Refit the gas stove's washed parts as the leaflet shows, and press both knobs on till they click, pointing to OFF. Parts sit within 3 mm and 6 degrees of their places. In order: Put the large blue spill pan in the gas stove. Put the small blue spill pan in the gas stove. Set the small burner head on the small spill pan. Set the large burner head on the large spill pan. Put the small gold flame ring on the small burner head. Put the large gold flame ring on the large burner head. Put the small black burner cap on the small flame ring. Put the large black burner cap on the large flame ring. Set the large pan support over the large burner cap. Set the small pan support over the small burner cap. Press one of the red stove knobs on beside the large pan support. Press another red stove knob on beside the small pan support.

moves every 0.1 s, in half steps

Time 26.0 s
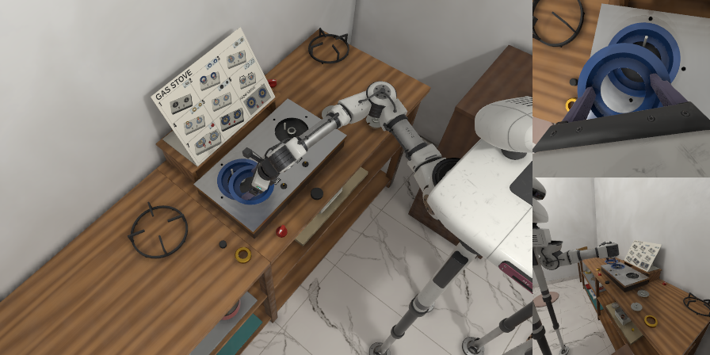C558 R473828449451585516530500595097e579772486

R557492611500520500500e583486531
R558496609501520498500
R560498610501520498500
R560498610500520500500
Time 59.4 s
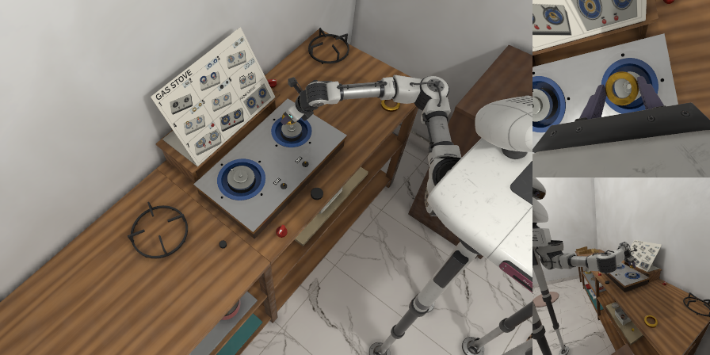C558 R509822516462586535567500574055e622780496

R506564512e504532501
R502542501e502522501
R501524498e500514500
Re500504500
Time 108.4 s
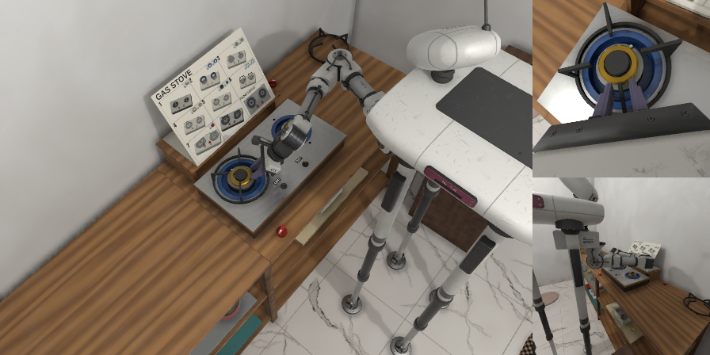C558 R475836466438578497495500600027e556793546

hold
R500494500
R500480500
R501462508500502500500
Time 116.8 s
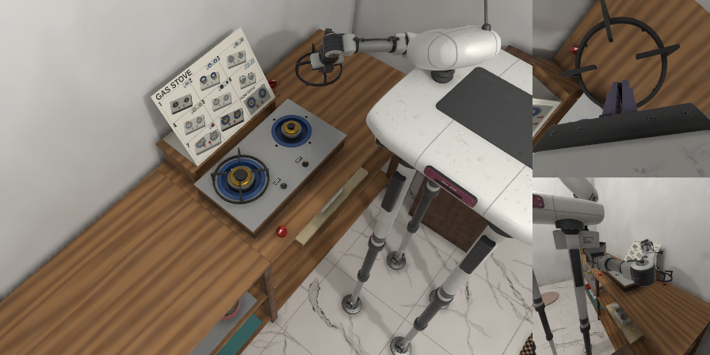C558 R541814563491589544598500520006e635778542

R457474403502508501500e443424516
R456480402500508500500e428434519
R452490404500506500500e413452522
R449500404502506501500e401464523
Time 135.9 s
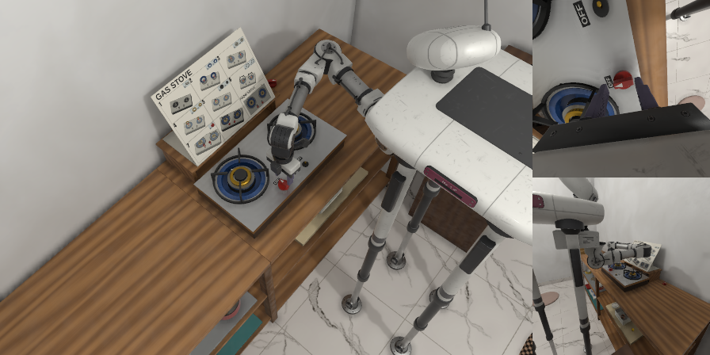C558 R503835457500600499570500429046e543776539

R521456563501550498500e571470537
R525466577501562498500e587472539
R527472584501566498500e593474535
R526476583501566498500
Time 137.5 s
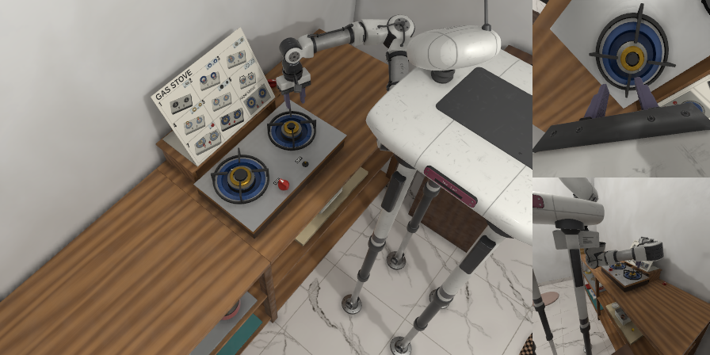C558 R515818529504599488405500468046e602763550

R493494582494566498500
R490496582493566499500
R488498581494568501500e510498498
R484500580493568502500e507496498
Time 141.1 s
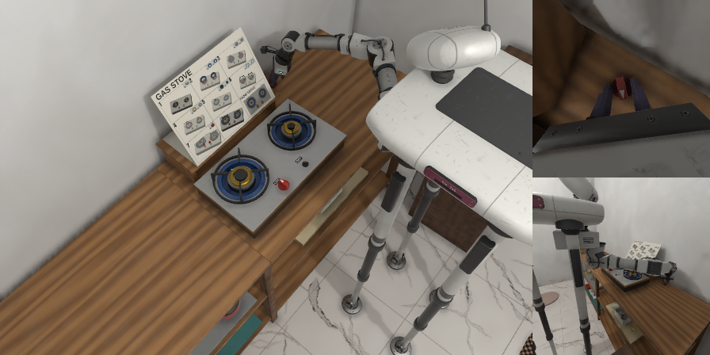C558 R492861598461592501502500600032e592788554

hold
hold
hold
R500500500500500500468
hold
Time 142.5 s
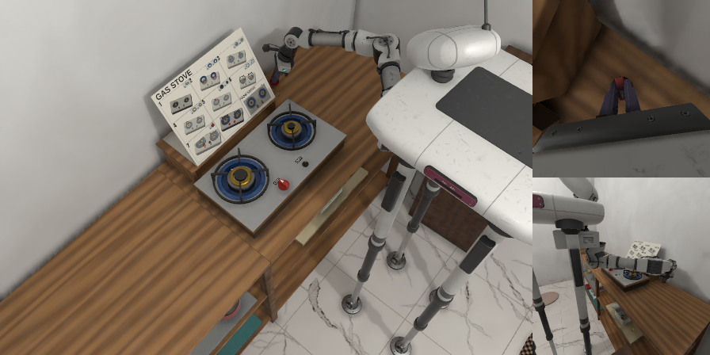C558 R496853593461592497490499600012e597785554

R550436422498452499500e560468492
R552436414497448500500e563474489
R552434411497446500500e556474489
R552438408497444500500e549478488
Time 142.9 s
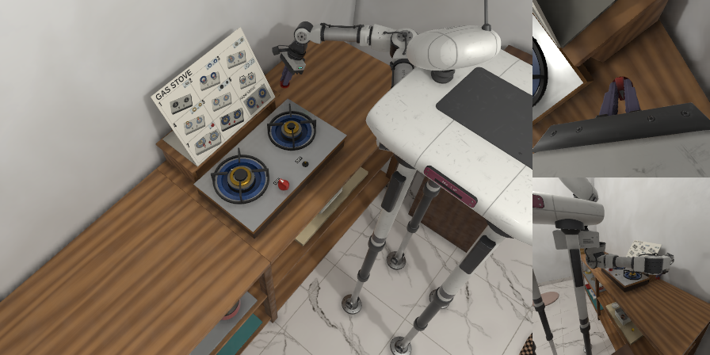C558 R507839574465592483453499588012e610778551

R550442407497444500500e544480487
R545448403497442500500e536482488
R542452400498440499500
R539456398498440499500
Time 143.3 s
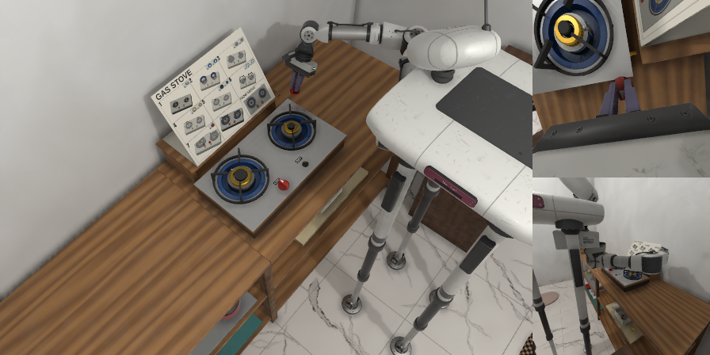C558 R517829553476592470421499561012e618774549

R536460398497440500500
R532462397497440500500e498492499
R528466396498438499500e487490503
R522470394498438499500e478488505
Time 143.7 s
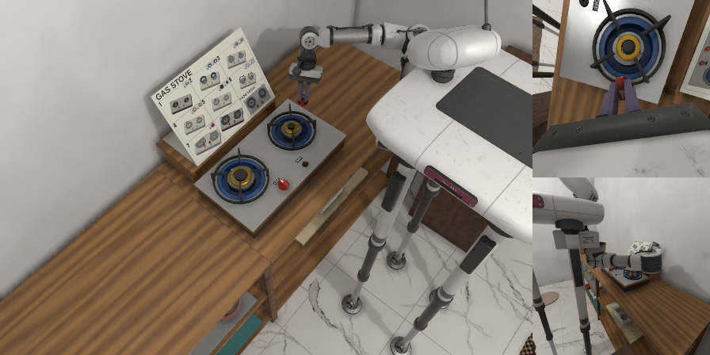C558 R523822534489592463404499526012e619772548

R517478393497438500500
R513490392497438500500
R510504392498438499500
R503516394498440499500
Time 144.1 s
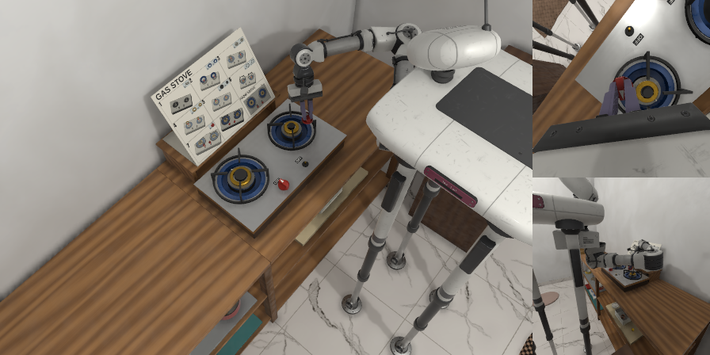C558 R526820508510592462403500475012e610772551

R499528396498442499500e413510515
R497538399498444499500e406508511
R493542404497446500500
R489540416499454502500
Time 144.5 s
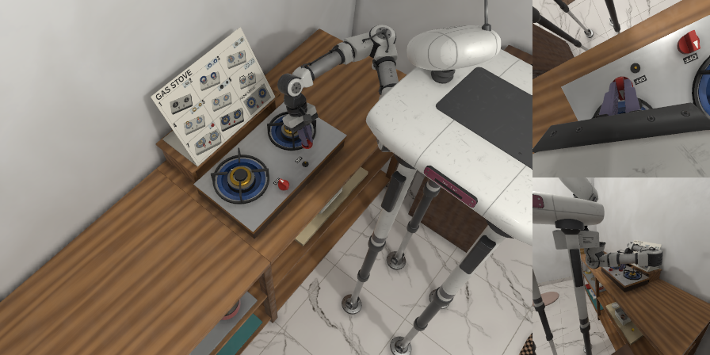C558 R524829487525592469421500438012e590775553

R489536431499462502500
R492530452500474500500
R496524476500486500500
R498516490
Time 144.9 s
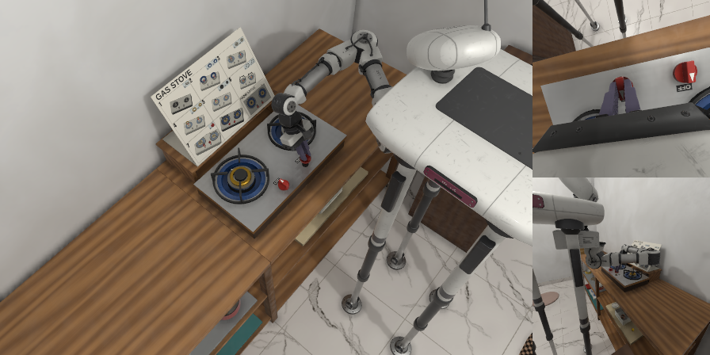C558 R523834478530592473433500426012e575778552

hold
hold
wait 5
R500502500499500502500
R501506498
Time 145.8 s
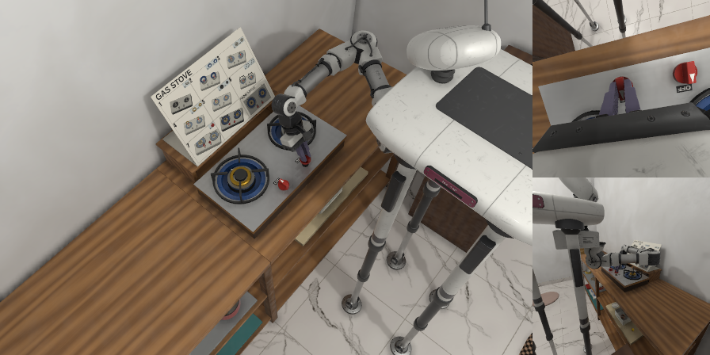C558 R523835478529592473433499426012e575779552

R501508498499500502500
R498508499499500502500
R500510500
R500510500
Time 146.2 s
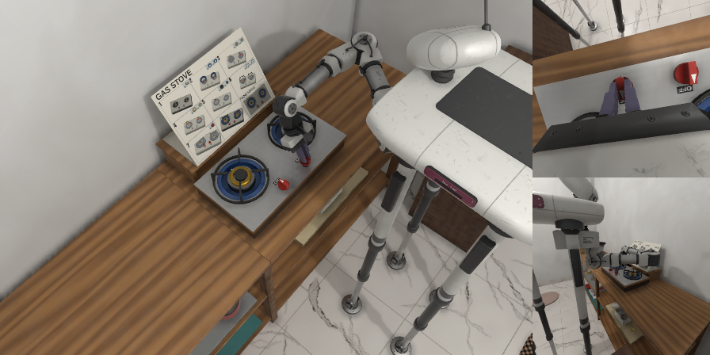C558 R523837477528592472433498426012e576781552

R500508500
R500508500
R500510500
R500510500
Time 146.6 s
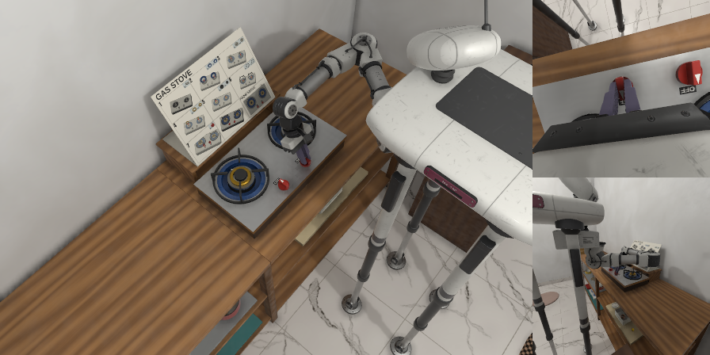C558 R523839477528592472433498426012e575782552

R500508500
R500508500
R500508500
R500508500
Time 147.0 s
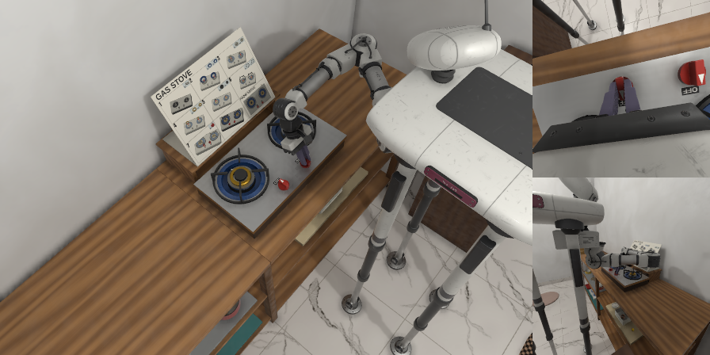C558 R523841477528592472433498426012e575783552

R500512500
R500514500
R500516500
R500518500
R499502502
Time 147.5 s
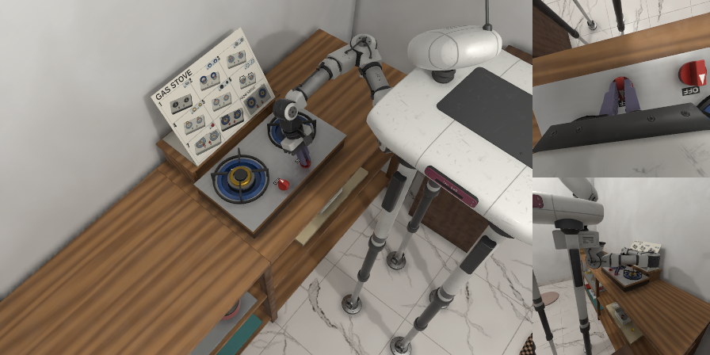C558 R523841477528592472433498426012e575783552

hold
hold
hold
hold
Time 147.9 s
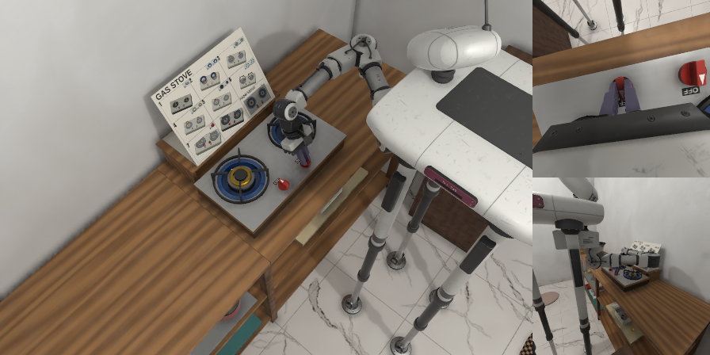C558 R523841477528592472433498426012e575783552

hold
R500498500
R499496502
R499494502
hold
R499492502
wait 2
R500500500
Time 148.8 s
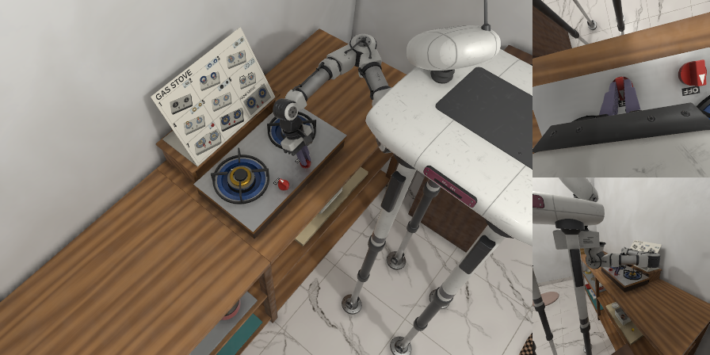C558 R523841477528592472433498426012e575783552

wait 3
R500500500500500500540
R500500500500500500540
R500500500500500500540
R500500500500500500540
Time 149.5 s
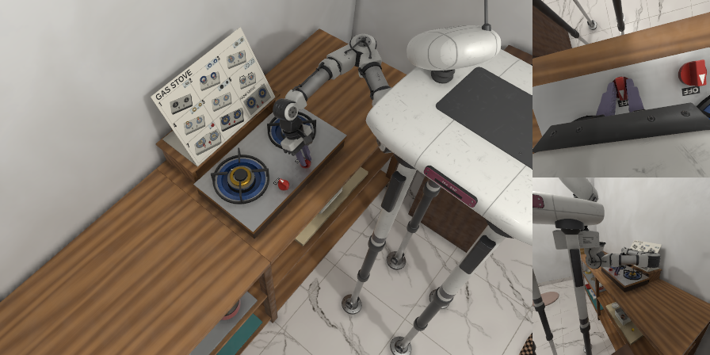C558 R523841477528592472433499426026e575783552

R500500500500500500533
hold
hold
hold
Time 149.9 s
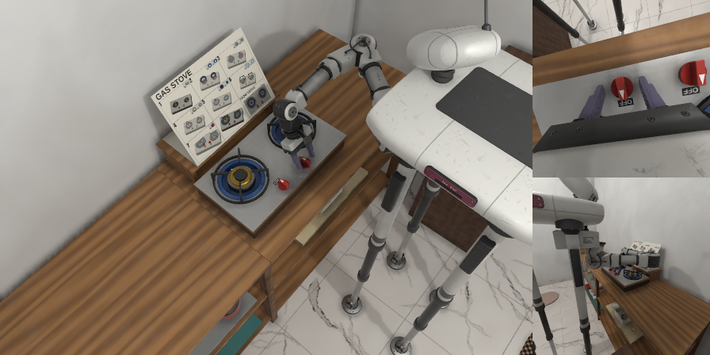C558 R523841477528592472433499426059e575783552

R500494500
R500478500500502500500
R499458502500512500500
R498438499500530500500
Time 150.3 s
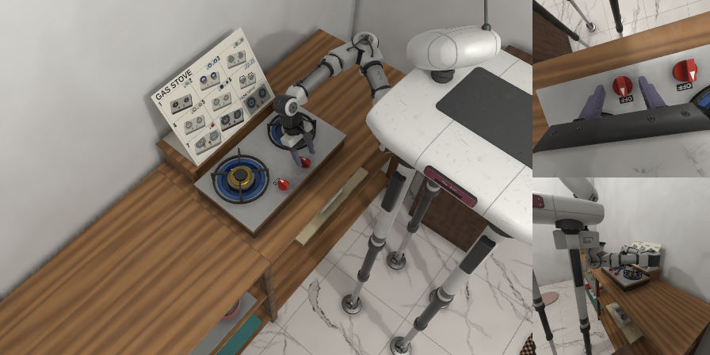C558 R523836477527592471430499429059e576781552

R497422497500548500500
R496408499501558498500e551440498
R494406498500560497500e552434493
R497418497500552497500
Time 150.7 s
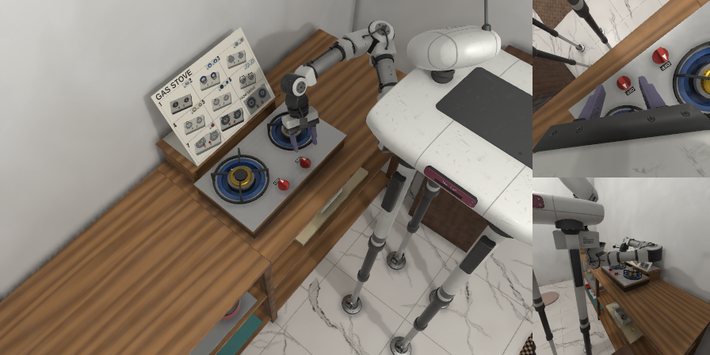C558 R522815477513592463406499466059e586769552

R496438499498540499500
R496462499498526499500
R497480500500516500500
R500492500
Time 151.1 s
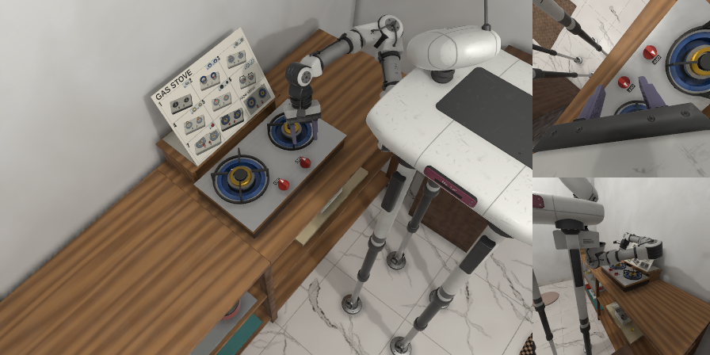C558 R521808477507592461402500482059e592763550

hold
R500500500
hold
hold
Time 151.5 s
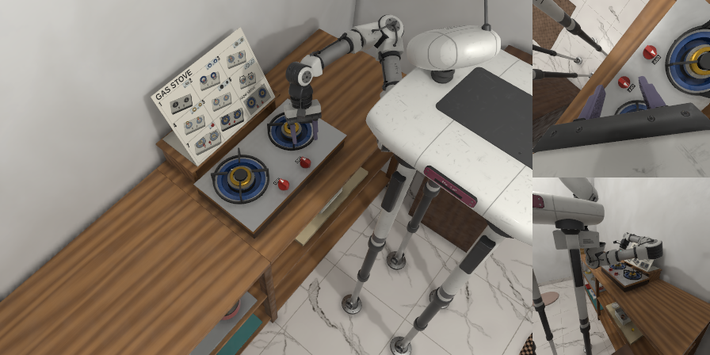C558 R521807477506592461402499483059e592763550

hold
hold
hold
hold
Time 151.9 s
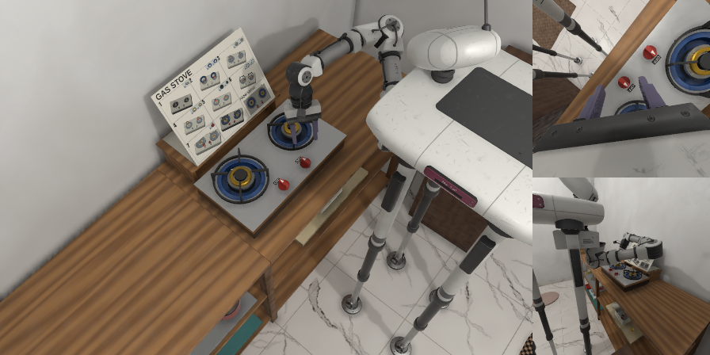C558 R521807477506592461402499483059e592763550

done
